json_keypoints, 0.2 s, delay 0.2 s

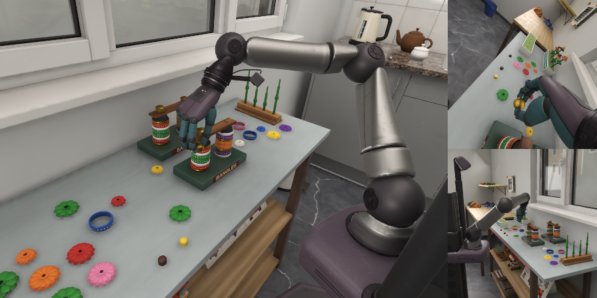R 402 301 173, 1 0 -100, -29 96 0, 21, tips 15 29 124, 24 66 125, 7 64 125, -10 42 56, -22 42 51. Base. Camera -120 596 536, 69 -49 -53, -54 -84 8
{"arm": {"points": [400.9, 300.8, 292.5, 408.0, 281.6, 172.5, 396.0, 320.9, 172.5], "thumb": [15.2, 29.2, 124.0], "index": [23.9, 66.3, 124.9], "middle": [6.6, 64.3, 124.8], "ring": [-10.4, 42.0, 56.1], "little": [-22.2, 41.7, 50.7]}, "base": [0.0, 0.0, 0.000]}

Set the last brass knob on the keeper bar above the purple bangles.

{"arm": {"points": [473.7, 213.9, 314.0, 480.4, 201.8, 194.1, 468.8, 225.2, 193.9], "thumb": [16.0, 36.1, 122.4], "index": [23.6, 62.3, 124.1], "middle": [6.5, 61.3, 123.8], "ring": [-10.6, 42.2, 56.0], "little": [-21.8, 41.7, 50.6]}}
